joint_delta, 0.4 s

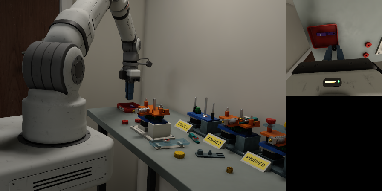R joints -37 50 78 0 53 49, 575 386 73, -1 -1 -100, -22 -98 1, 15. Torso joints 471. Base. Camera -233 -660 349, 63 75 -20, 77 -64 5

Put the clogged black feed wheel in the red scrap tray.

R485562414505521508485
